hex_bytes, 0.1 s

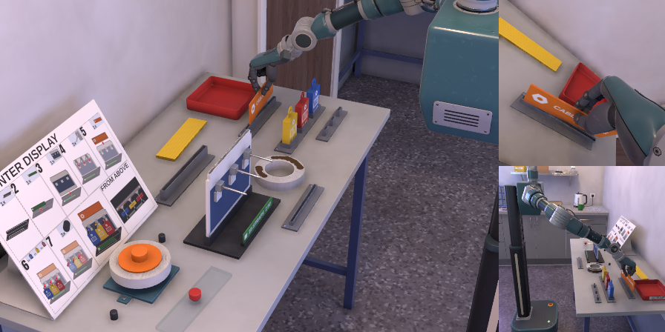R 32 1016 1934, -8 100 4, -92 -9 38, 0, tips 15 38 124, 24 51 126, 5 52 125, -10 41 57, -21 41 52. Base. Camera 1893, 0 55 84, 100 0 0

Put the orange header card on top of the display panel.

7FF8047FB800800800FFF800800800800800800800800800800800800800800800800800800
